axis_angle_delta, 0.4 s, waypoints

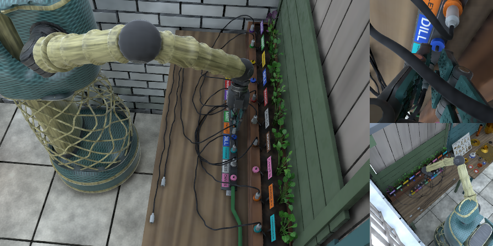R 800 -314 100, -2 -43 -90, 100 -2 -1, 13. Base. Camera 649 -1117 1246, -3 57 -82, 100 6 0

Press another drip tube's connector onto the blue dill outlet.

position: 0.6 0.5 -2.9; rotation: -0.90 -0.43 -0.01 1.0; gripper: 0.0
